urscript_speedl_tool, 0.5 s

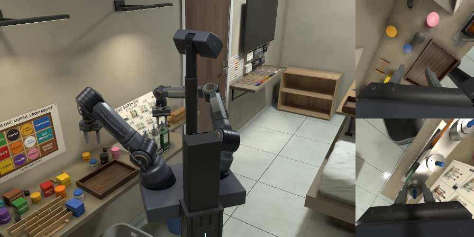R -117 819 1705, 0 100 0, -99 0 -10, 37. L -486 788 1467, 1 100 -1, 99 -1 -14, 55. Base. Camera 982, -1 41 91, 100 2 0

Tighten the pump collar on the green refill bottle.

speedl(in_tool([-0.001, -0.001, 0.000, 0.00, 0.00, 2.01]), a=5) # right
rq_move(254) # right
speedl(in_tool([0.000, 0.000, 0.000, 0.00, 0.00, 0.00]), a=5) # left
rq_move(127) # left
set_base([0.000, 0.000, 0.000])
